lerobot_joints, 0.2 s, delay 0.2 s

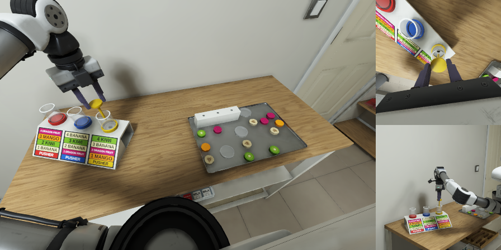R joints -75 108 70 100 69 105 116, 674 169 203, 1 0 -100, 54 -84 0, 38. Torso joints 567. Base. Head -15 49. Camera 246 -20 505, 63 -17 -75, -26 -97 0
{"j1.pos": -74.6, "j2.pos": 107.7, "j3.pos": 70.2, "j4.pos": 99.7, "j5.pos": 68.6, "j6.pos": 105.2, "j7.pos": 116.0, "grip.pos": 35, "t1.pos": 566.5, "forward.pos": 0.0, "left.pos": 0.0, "turn_left.pos": 0.0, "pan.pos": -15.2, "tilt.pos": 48.9}

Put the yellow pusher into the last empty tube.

{"j1.pos": -76.1, "j2.pos": 106.4, "j3.pos": 75.0, "j4.pos": 103.8, "j5.pos": 70.5, "j6.pos": 99.7, "j7.pos": 115.6, "grip.pos": 32, "t1.pos": 567.9, "forward.pos": 0.0, "left.pos": 0.0, "turn_left.pos": 0.0, "pan.pos": -15.2, "tilt.pos": 48.9}
